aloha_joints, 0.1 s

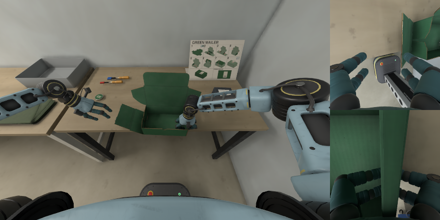R joints 92 29 -123 95 -93 56 -21, 457 -118 6, 3 2 -100, -3 -100 -2, 4, tips 19 -6 107, 19 14 107, -19 14 107, -19 -6 108. L joints 106 78 -120 101 -68 61 -81, 464 328 130, 13 -41 -90, -11 -91 39, 69, tips 19 43 129, 19 -43 129, -19 -43 129, -19 43 129. Torso joints 710. Base. Head 0 52. Camera 127 1 603, 62 0 -79, 0 -100 0
[1.852, 1.368, -2.095, 1.765, -1.178, 1.057, -1.416, 0.62, 0.019, 0.043, 0.129, 0.019, -0.043, 0.129, -0.019, -0.043, 0.129, -0.019, 0.043, 0.129, 1.601, 0.501, -2.148, 1.663, -1.621, 0.981, -0.364, 0.04, 0.019, -0.006, 0.107, 0.019, 0.014, 0.107, -0.019, 0.014, 0.107, -0.019, -0.006, 0.108, 0.710, 0.000, 0.000, 0.000, -0.002, 0.907]

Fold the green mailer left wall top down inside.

[1.664, 1.348, -2.108, 1.592, -0.936, 0.933, -1.758, 0.62, 0.019, 0.043, 0.128, 0.019, -0.042, 0.128, -0.019, -0.043, 0.129, -0.019, 0.043, 0.129, 1.593, 0.490, -2.153, 1.654, -1.629, 0.978, -0.359, 0.00, 0.019, -0.002, 0.103, 0.019, 0.006, 0.102, -0.019, 0.006, 0.101, -0.019, 0.003, 0.100, 0.709, 0.000, 0.000, 0.000, -0.002, 0.907]
